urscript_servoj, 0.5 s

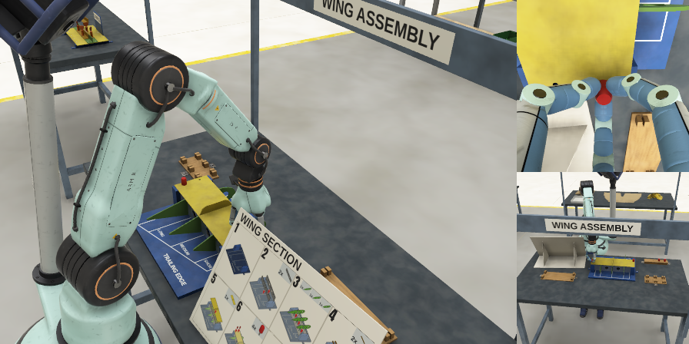R joints -15 11 123 -4 38 48, 362 99 103, 2 0 -100, 87 -49 2, 8, tips 0 -11 144, 10 6 145, -11 7 145. Torso joints 264. Base. Camera -125 -774 939, 42 73 -54, 87 -50 1
servoj([-0.2643, 0.1840, 2.1443, -0.0743, 0.6573, 0.8373])
rq_move(240)
set_thumb([0.000, -0.011, 0.144])
set_index([0.010, 0.006, 0.145])
set_middle([-0.011, 0.007, 0.145])
set_torso([0.264])
set_base([0.000, 0.000, 0.0000])

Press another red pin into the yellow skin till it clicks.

servoj([-0.2645, 0.1892, 2.1472, -0.0745, 0.6525, 0.8381])
rq_move(198)
set_thumb([0.000, 0.016, 0.125])
set_index([-0.025, -0.015, 0.112])
set_middle([0.023, -0.014, 0.113])
set_base([0.000, 0.000, -0.0002])
